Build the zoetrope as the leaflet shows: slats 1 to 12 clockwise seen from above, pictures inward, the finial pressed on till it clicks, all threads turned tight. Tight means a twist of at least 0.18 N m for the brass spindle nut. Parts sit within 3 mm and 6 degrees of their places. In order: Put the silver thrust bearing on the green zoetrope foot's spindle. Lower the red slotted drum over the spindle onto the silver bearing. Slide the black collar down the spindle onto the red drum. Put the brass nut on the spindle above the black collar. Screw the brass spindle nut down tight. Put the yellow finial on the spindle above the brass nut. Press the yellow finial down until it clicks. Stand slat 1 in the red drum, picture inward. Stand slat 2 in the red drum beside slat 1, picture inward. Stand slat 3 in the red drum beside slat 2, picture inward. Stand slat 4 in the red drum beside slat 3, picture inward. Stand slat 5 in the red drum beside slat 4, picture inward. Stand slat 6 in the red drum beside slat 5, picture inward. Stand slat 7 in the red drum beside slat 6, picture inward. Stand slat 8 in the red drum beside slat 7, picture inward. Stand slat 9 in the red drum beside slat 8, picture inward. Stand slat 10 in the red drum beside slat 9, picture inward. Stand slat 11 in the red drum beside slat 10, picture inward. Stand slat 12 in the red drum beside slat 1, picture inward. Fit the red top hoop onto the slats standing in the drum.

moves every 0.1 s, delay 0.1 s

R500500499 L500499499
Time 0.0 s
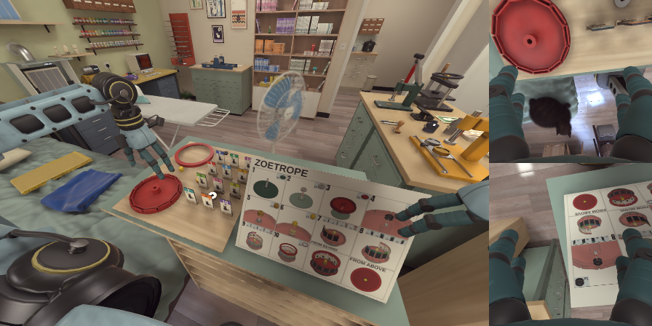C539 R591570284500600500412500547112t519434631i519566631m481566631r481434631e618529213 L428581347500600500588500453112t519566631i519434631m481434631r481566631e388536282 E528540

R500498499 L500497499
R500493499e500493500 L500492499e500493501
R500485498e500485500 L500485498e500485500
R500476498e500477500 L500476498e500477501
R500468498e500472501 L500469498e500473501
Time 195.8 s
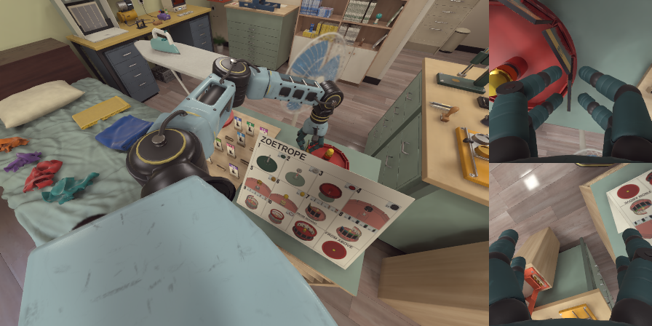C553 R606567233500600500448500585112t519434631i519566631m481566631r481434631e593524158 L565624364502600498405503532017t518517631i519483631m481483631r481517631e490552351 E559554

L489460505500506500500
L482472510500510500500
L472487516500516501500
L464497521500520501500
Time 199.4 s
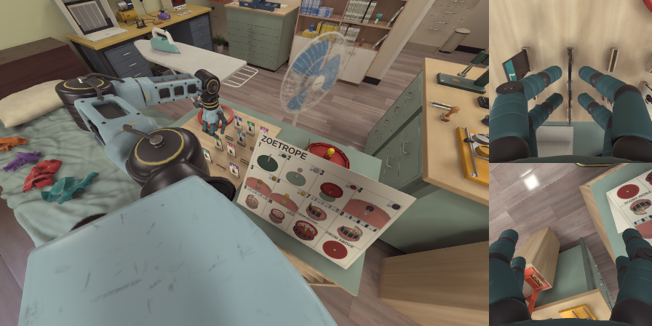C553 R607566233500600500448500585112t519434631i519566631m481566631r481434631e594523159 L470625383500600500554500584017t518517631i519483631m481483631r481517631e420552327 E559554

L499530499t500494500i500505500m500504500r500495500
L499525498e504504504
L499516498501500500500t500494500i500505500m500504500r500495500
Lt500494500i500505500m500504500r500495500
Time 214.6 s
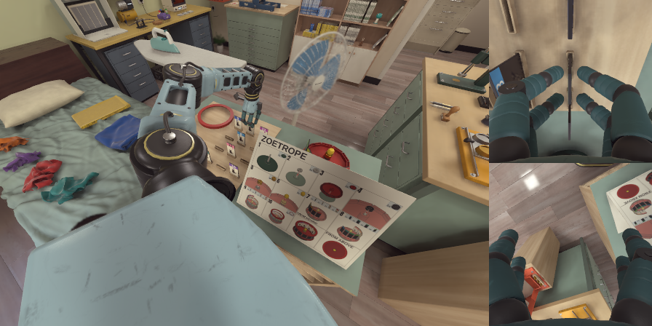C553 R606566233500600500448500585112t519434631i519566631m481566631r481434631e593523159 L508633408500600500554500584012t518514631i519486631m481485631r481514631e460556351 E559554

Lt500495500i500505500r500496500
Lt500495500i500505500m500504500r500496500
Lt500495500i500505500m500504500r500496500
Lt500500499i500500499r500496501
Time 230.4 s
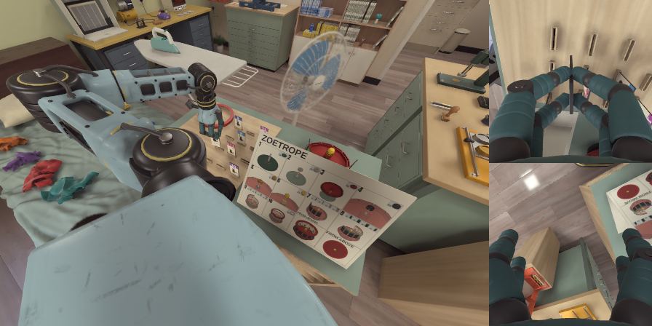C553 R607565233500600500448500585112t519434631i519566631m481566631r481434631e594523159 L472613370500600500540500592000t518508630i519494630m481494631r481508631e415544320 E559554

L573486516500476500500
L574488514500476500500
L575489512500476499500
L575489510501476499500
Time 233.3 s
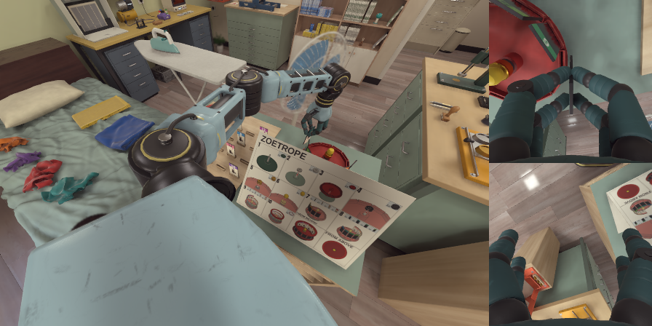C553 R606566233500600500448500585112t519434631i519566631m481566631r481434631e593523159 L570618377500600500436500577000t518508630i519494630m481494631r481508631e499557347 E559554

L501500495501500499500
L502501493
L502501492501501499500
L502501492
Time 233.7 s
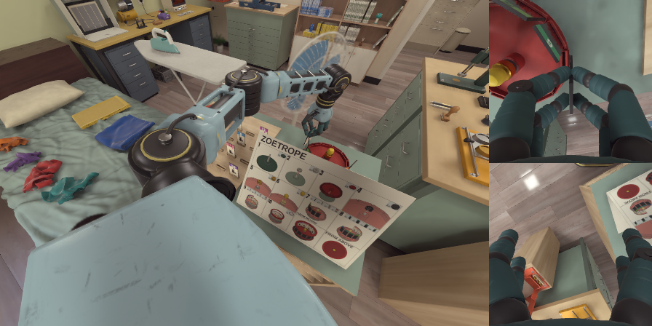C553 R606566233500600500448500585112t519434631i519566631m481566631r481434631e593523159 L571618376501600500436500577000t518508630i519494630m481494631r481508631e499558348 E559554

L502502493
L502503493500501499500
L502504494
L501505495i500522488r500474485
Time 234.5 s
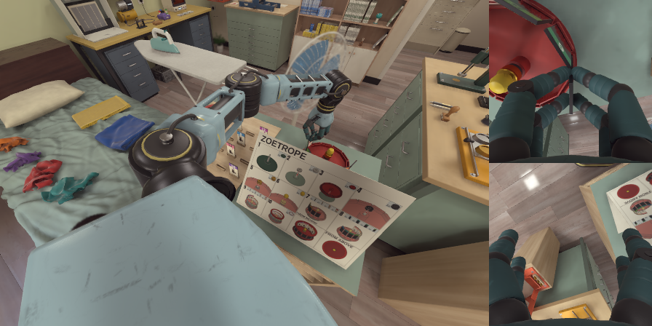C553 R606566233500600500448500585112t519434631i519566631m481566631r481434631e593523159 L572621374502600501437501578000t518508630i519493630m481494631r481508631e499559348 E559554

L499507499
L499507499
L499506499
L499506499
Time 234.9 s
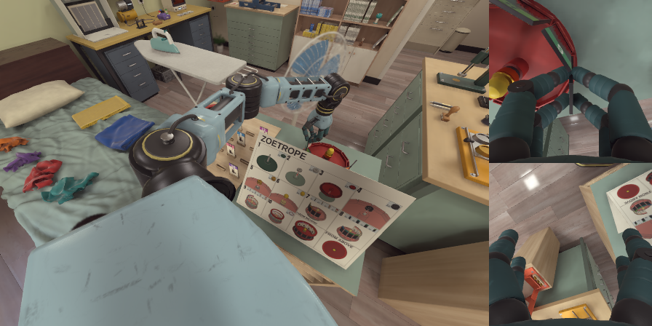C553 R606566233500600500448500585112t519434631i519566631m481566631r481434631e593523159 L572624374502600501437501578000t518508630i519493630m481494631r481508631e499560347 E559554

L499505499501500500500
hold
hold
hold
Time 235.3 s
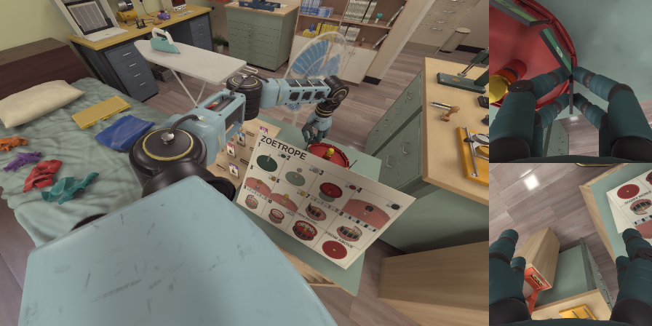C553 R606566233500600500448500585112t519434631i519566631m481566631r481434631e593523159 L572625374502600501437500578000t518508630i519493630m481494631r481508631e499560347 E559554

hold
L494499495500492500500
L490499490500484500500
L487499486500478500500
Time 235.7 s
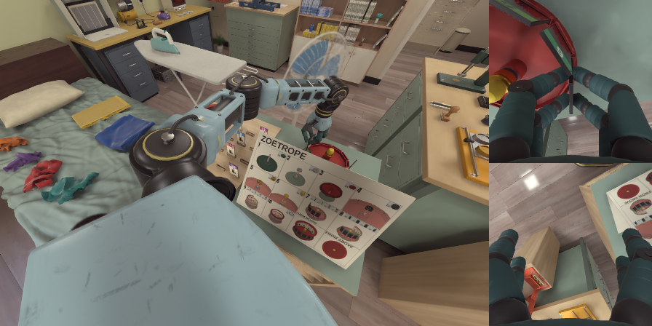C553 R606566233500600500448500585112t519434631i519566631m481566631r481434631e593523159 L572625373502600501435500576000t518508630i519494630m481494631r481508631e499561347 E559554

L486499484500475500500
L487499483500475500500
L488499482500474500500
L490499481499474500500
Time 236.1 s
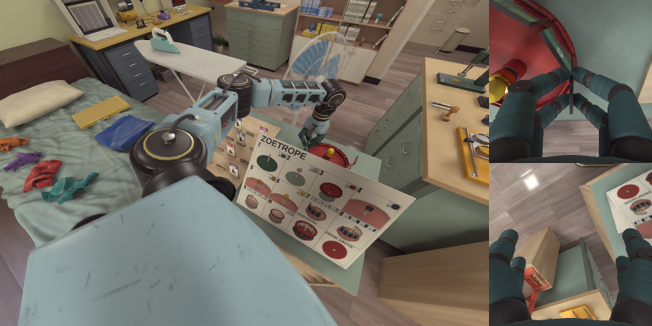C553 R606566233500600500448500585112t519434631i519566631m481566631r481434631e593523159 L568625369502600502417500557000t518508630i519494630m481494631r481508631e493561349 E559554

L491500482499475500500t500490495i500517491m500519489r500480489
L493500486499482500500t500496499i500506498m500507497r500493497
Lt500501500i500499500m500499500r500501500
Lt500503500i500497500m500497500r500503500
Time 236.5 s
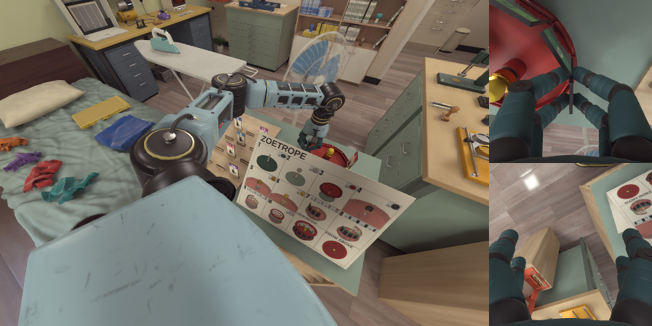C553 R606566233500600500448500585112t519434631i519566631m481566631r481434631e593523159 L566625364501600502406501535000t518509630i519493631m481493631r481509631e489561350 E559554

L499499498t500505500i500495500m500495500r500505500
Lt500508500i500491499m500490499r500508499
Lt500506501i500492500m500492500r500506500
Li500495500
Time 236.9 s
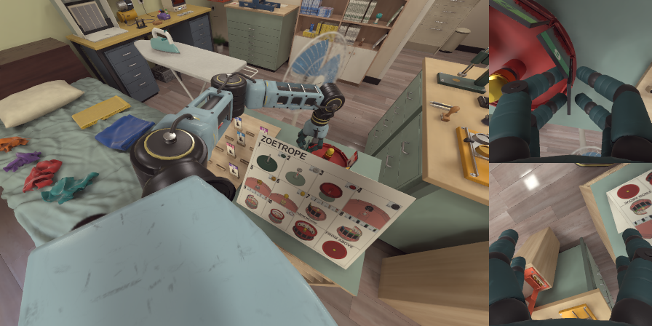C553 R606566233500600500448500585112t519434631i519566631m481566631r481434631e593523159 L565625363501600502406500533015t518516630i519485630m481485631r481516631e489561350 E559554

hold
hold
hold
L499489499
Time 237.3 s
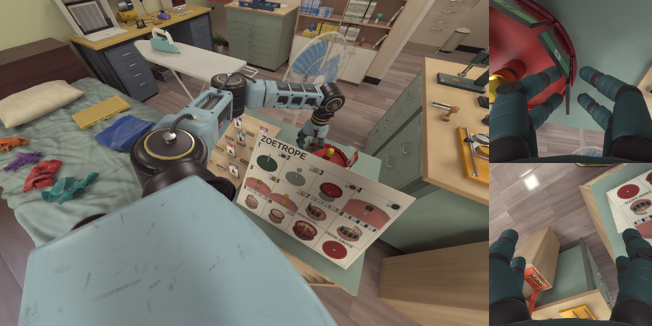C553 R606566233500600500448500585112t519434631i519566631m481566631r481434631e593523159 L565625363501600502406501533018t518517631i519483631m481483631r481517631e489561350 E559554

L499477499e501488502
L498463500e498485502
L496456501500502500500e498481503
L492461504500505500500e495485503
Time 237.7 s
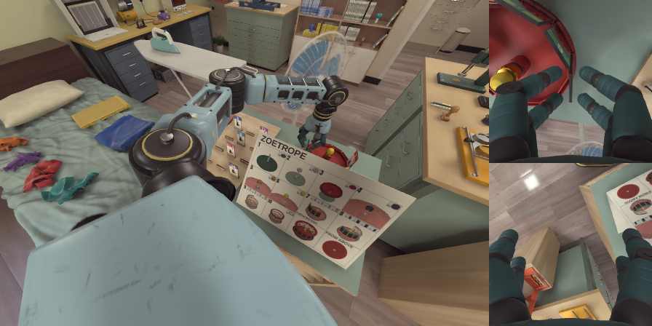C553 R606566233500600500448500585112t519434631i519566631m481566631r481434631e593523159 L565619363501600502406501533018t518517631i519483631m481483631r481517631e489558351 E559554

L487472507500510500500e490490503
L480486511500515500500
L474496514500520501500
L470503517500523501500
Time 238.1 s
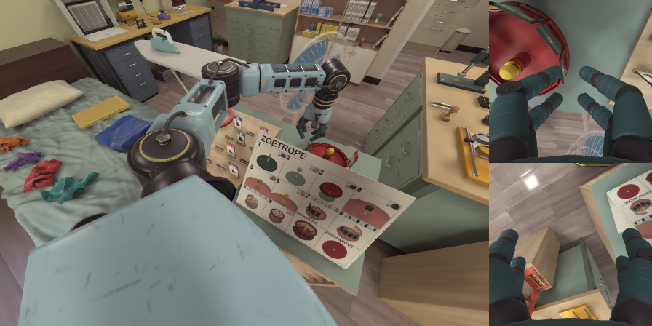C553 R606566233500600500448500585112t519434631i519566631m481566631r481434631e593523159 L561610366502600502410501543018t518517631i519483631m481483631r481517631e485554352 E559554

L468506518500525501500
L467507519500526500500
L466507518499526501500
L466507518499526501500
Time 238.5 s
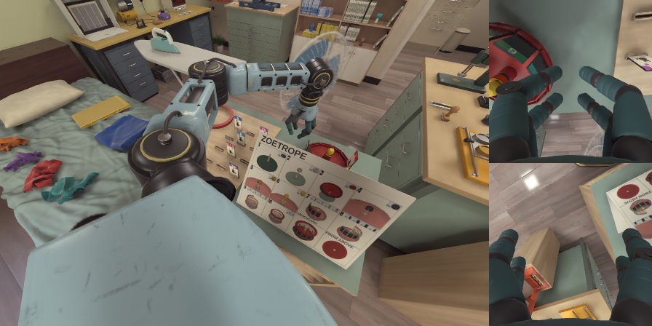C553 R606566233500600500448500585112t519434631i519566631m481566631r481434631e593523159 L551612372502600501427501568018t518517631i519483631m481483631r481517631e475554353 E559554

L466507517500526501500
L466507516500526500500
L465507515500526500500
L465507514500526501500
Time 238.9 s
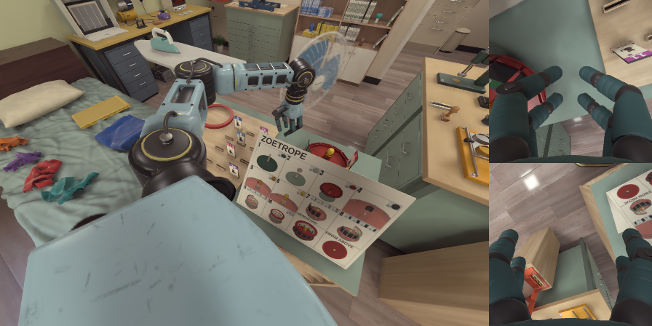C553 R606566233500600500448500585112t519434631i519566631m481566631r481434631e593523159 L542614377502600500445501584018t518517631i519483631m481483631r481517631e469554353 E559554

L465506513500526501500
L465506513500526501500
L464506512500526501500
L464507512500526501500
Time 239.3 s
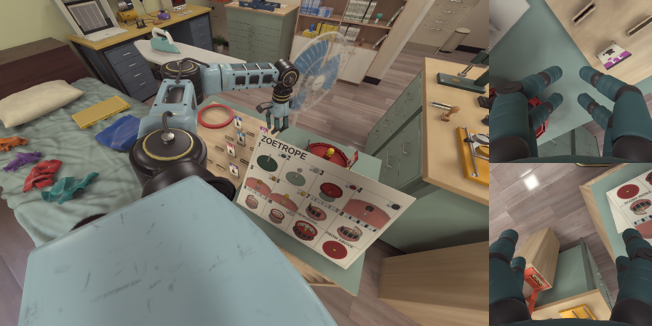C553 R606566233500600500448500585112t519434631i519566631m481566631r481434631e593523159 L531617381501600500470501596018t518517631i519483631m481483631r481517631e461554352 E559554

L464507511501527500500
L464507510501527500500
L463506509500526500500
L463506508500526501500
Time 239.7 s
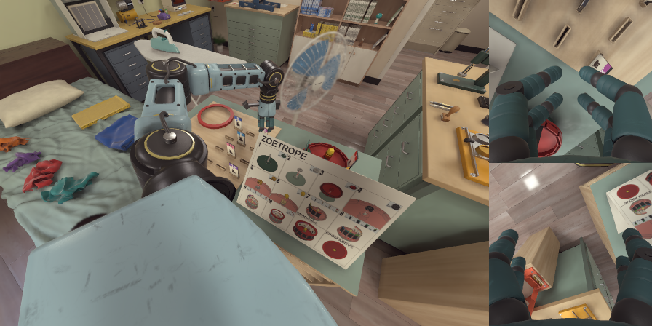C553 R606566233500600500448500585112t519434631i519566631m481566631r481434631e593523159 L520619385501600500498500600018t518517631i519483631m481483631r481517631e453553350 E559554

L463506507500526501500
L463507506500526501500
L463507506501526500500
L463506506501526500500
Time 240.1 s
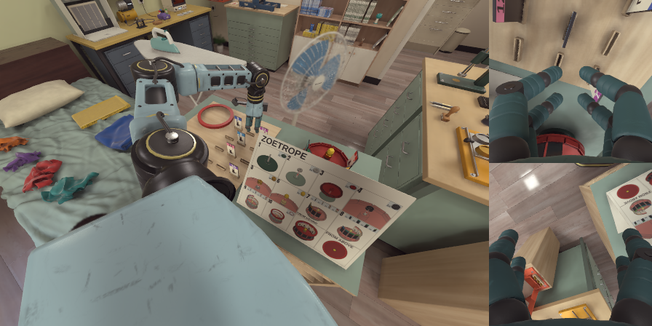C553 R606566233500600500448500585112t519434631i519566631m481566631r481434631e593523159 L509621388500600499526500597018t518517631i519483631m481483631r481517631e446552348 E559554

L464506505501525500500
L470505504500520501500
L477504503500515501500
L486502501500510501500
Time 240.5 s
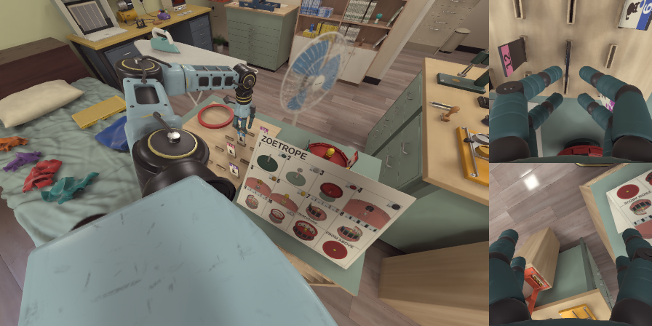C553 R606566233500600500448500585112t519434631i519566631m481566631r481434631e593523159 L499623390500600500549500587018t518517631i519483631m481483631r481517631e440550344 E559554

hold
hold
L499499499
hold
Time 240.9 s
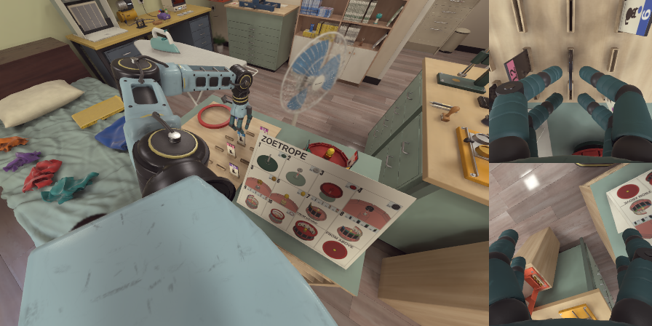C553 R606566233500600500448500585112t519434631i519566631m481566631r481434631e593523159 L497624390500600500555500584018t518517631i519483631m481483631r481517631e439549344 E559554

hold
hold
hold
hold
L501499499
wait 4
L499508499
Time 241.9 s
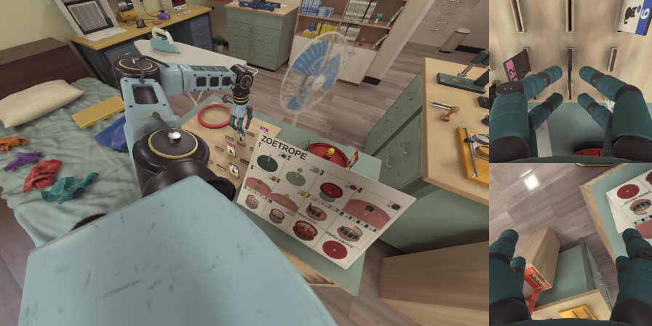C553 R606566233500600500448500585112t519434631i519566631m481566631r481434631e593523159 L497624390500600500555500584018t518517631i519483631m481483631r481517631e439549344 E559554

L499517499
L499527499
L500530499t500495500i500504500m500505500r500495500
L500525498
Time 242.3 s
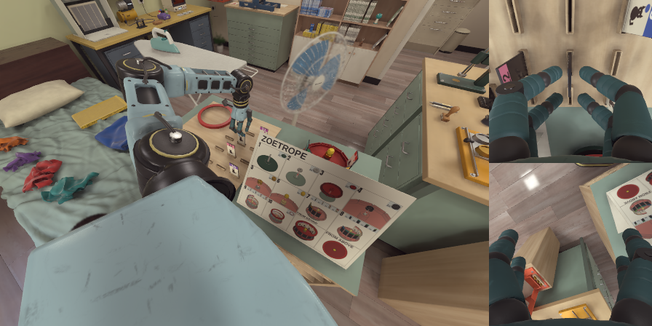C553 R606566233500600500448500585112t519434631i519566631m481566631r481434631e593523159 L497629390500600500555501584018t518517631i519483631m481483631r481517631e440550344 E559554

L500517498t500495500i500504500m500505500r500495500
L499508498t500495500i500504500m500505500r500495500
Lt500495500i500504500m500505500r500495500
Lt500495500i500504500m500505500r500495500
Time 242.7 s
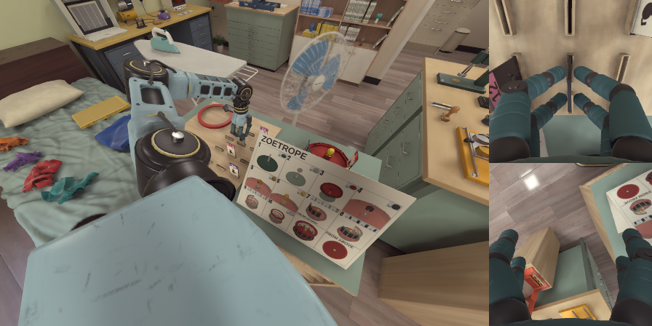C553 R606566233500600500448500585112t519434631i519566631m481566631r481434631e593523159 L497635390500600500555500584006t518510631i519488631m481489631r481511631e442551345 E559554

Lt500495500i500504500m500505500r500495500
Lt500499499i500499500m500501499r500499499
Lt500494497i500509496m500511495r500490495
Lt500488493i500519490m500520489r500481490
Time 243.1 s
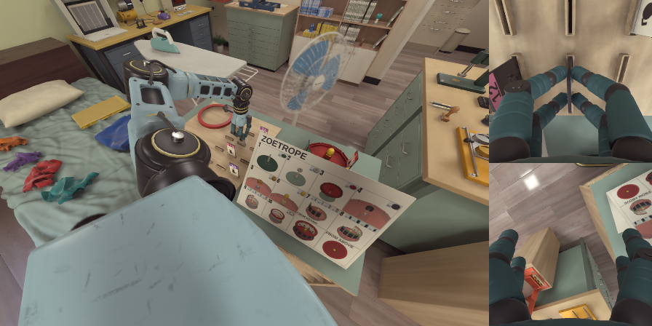C553 R606566233500600500448500585112t519434631i519566631m481566631r481434631e593523159 L497635390500600500555500584002t518507631i519489631m481491632r481508631e442551345 E559554

Lt500484491i500525486m500526485r500476486
L500497499i500523487r500476486
L500488499
L501477499500499500500
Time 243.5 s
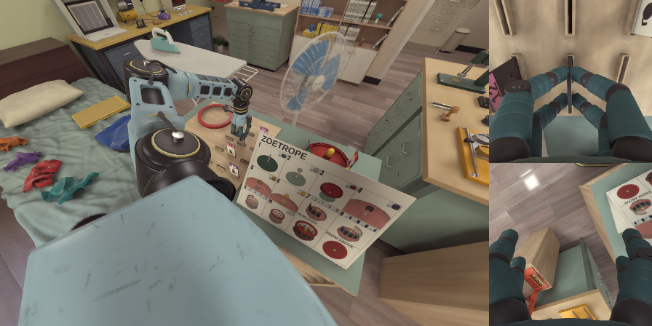C553 R606566233500600500448500585112t519434631i519566631m481566631r481434631e593523159 L497635390500600500555500584000t518506630i519491630m481493631r481507631e442551345 E559554

L504464498500498500500
L509456497500495500500
L519459495500490500500
L529467493500485500500
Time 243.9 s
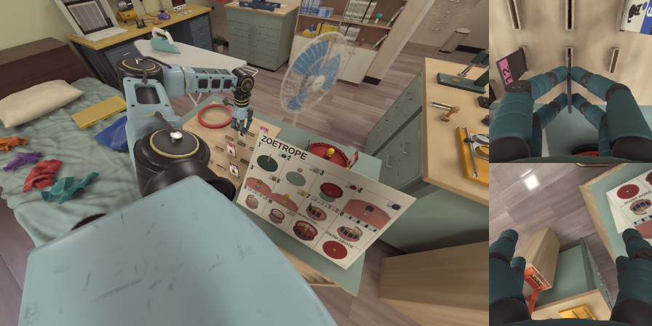C553 R606566233500600500448500585112t519434631i519566631m481566631r481434631e593523159 L498625390500600500552500585000t518506630i519491630m481493631r481507630e440550344 E559554

L539475492500480500500
L547479491500477500500
L551481490500475500500
L552482490500474500500e536505515
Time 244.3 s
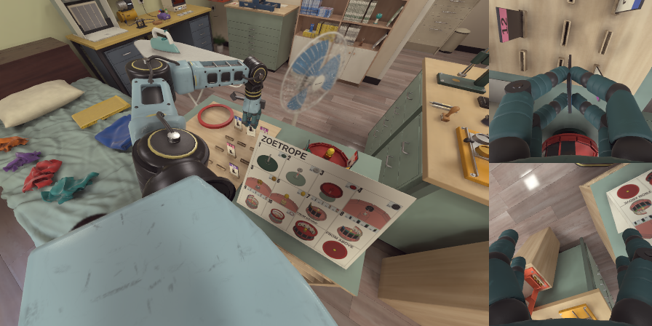C553 R606566233500600500448500585112t519434631i519566631m481566631r481434631e593523159 L510617388500600500534500594000t518506630i519491630m481493631r481507630e445551347 E559554

L553481489500474499500
L553481489500474500500t500486493i500523487
L553481489501474500500
L553482489501473500500
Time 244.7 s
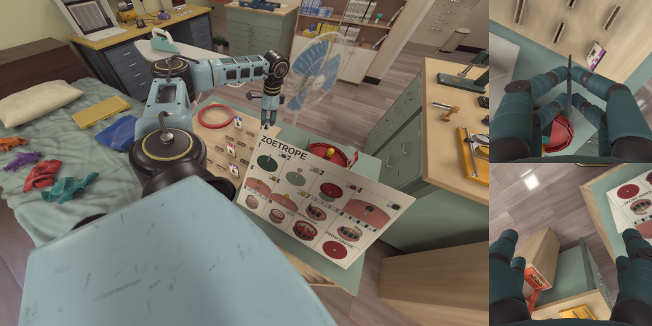C553 R606566233500600500448500585112t519434631i519566631m481566631r481434631e593523159 L526611385500600499507501600000t518506630i519491630m481493631r481507630e456552351 E559554

L553482489501473500500
L553482489500473499500
L553481489500474499500
L553481489500474499500
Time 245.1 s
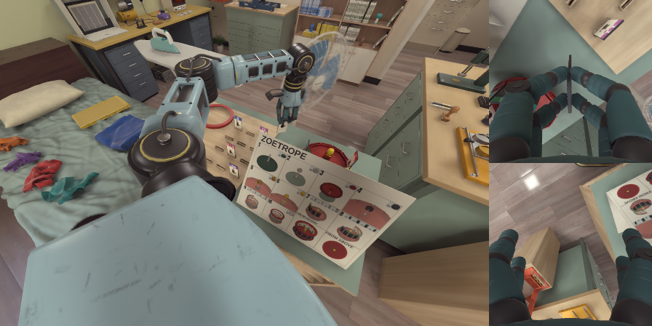C553 R606566233500600500448500585112t519434631i519566631m481566631r481434631e593523159 L543606382499600500478500598000t518506630i519491630m481493631r481507630e470553353 E559554

L553481489501474499500
L552482489501474500500
L549484490501476500500
L543489491501478500500
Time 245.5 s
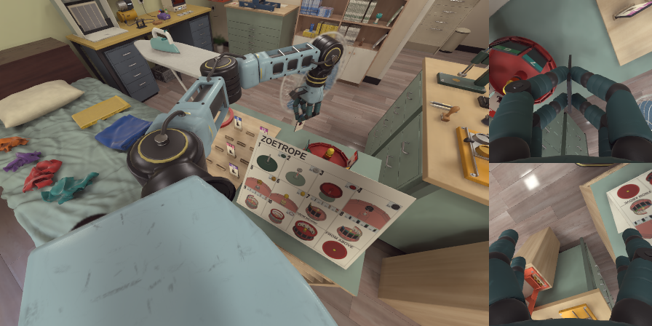C553 R606566233500600500448500585112t519434631i519566631m481566631r481434631e593523159 L559601379500600500452500588000t518506630i519491630m481493631r481507630e486552352 E559554

L532501493501484499500
L521515495501489499500
L511535497
L504548498
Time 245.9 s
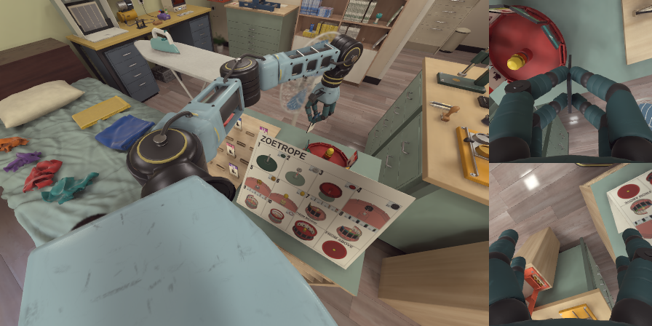C553 R606566233500600500448500585112t519434631i519566631m481566631r481434631e593523159 L569601378500600500438500578000t518506630i519491630m481493631r481507630e497551349 E559554

L501548499
L499540499
L499526499
hold
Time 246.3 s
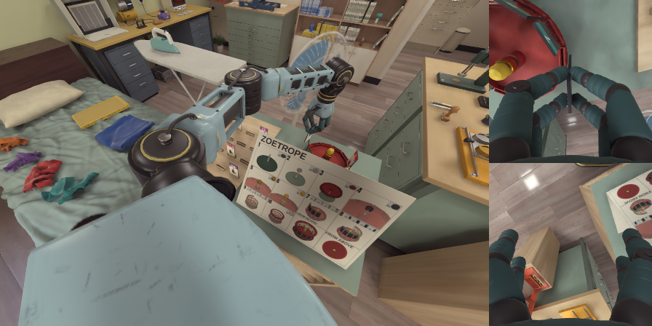C553 R606566233500600500448500585112t519434631i519566631m481566631r481434631e593523158 L570615377500600500436500577000t518506630i519491630m481493631r481507630e499557347 E559554

L499506499
hold
hold
hold
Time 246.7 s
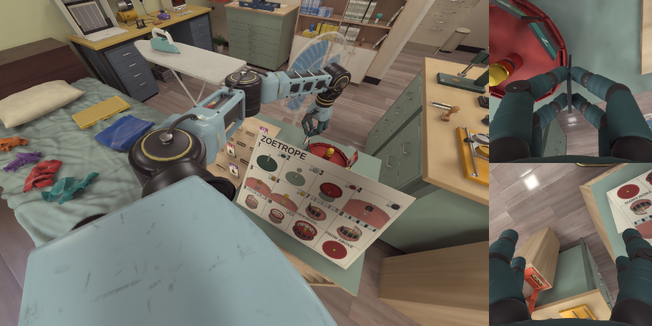C553 R606566233500600500448500585112t519434631i519566631m481566631r481434631e593523159 L570618377500600500437500577000t518506630i519491630m481493631r481507630e499558347 E559554

L499499499
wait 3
L498499499t500487494m500525485
hold
L498499499
hold
hold
L499499498
L500500496
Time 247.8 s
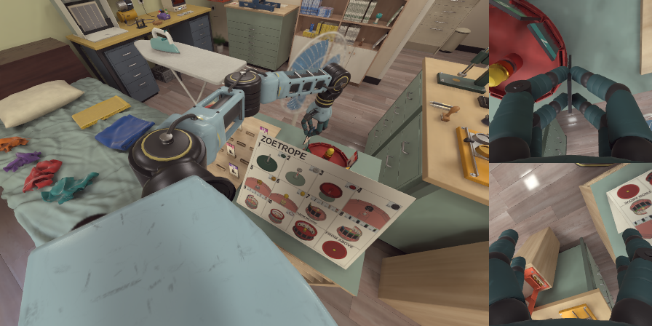C553 R606566233500600500448500585112t519434631i519566631m481566631r481434631e593523159 L570618377500600500437500577000t518506630i519492630m481493631r481507631e499558348 E559554

L502501494500500499500
L502501493
L503502493
L502502493500500499500
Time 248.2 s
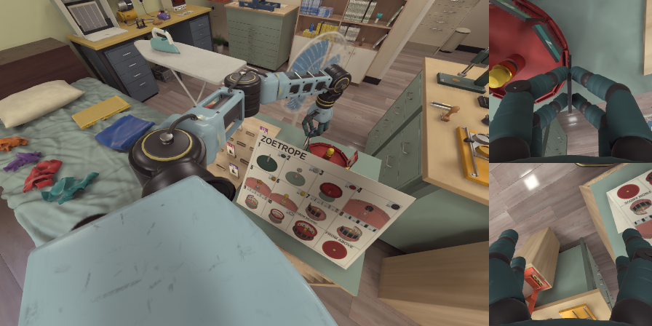C553 R606566233500600500448500585112t519434631i519566631m481566631r481434631e593523159 L571618376501600500437500577000t518506630i519492630m481493631r481507631e499559348 E559554

L502503493500501499500
L502504494
L501505496
L500506497500500499500
